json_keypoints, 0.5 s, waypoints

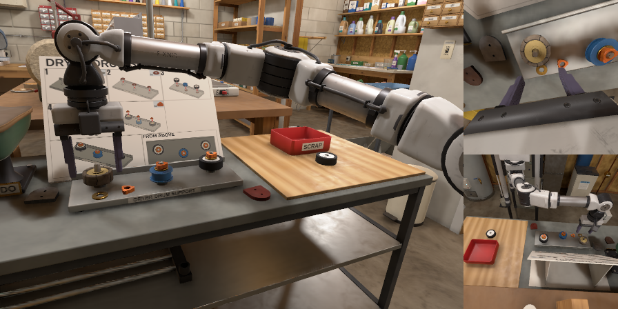R 654 459 877, 0 0 -100, -2 -100 0, 69. Base. Camera 82 455 1105, 84 -42 -35, -43 -90 4
{"arm": {"points": [654.5, 459.6, 997.5, 655.4, 504.0, 877.4, 653.5, 414.9, 877.5]}, "base": [0.0, 0.0, 0.000]}

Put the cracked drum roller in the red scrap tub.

{"arm": {"points": [697.9, 458.9, 997.7, 698.9, 506.3, 877.5, 696.8, 410.7, 877.8]}}
